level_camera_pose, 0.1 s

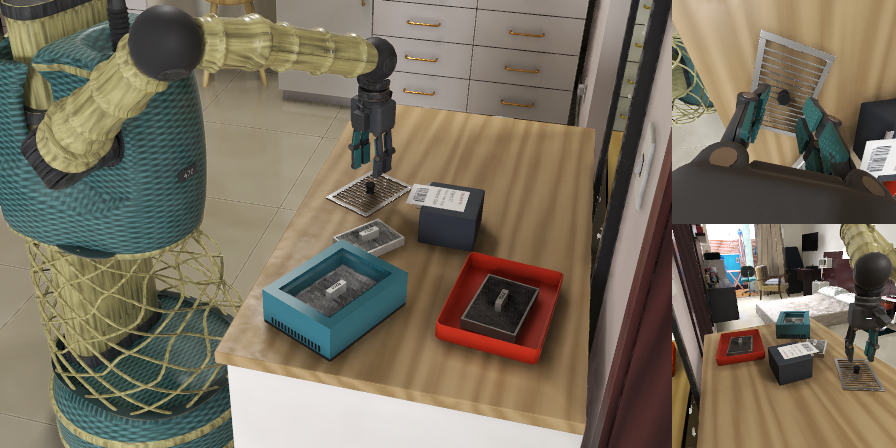R 81 865 1554, 0 100 0, 75 0 -66, 45. Camera 943, 0 55 84, 100 -1 0
R520716638500600500575500434045

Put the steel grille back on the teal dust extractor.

R520719638
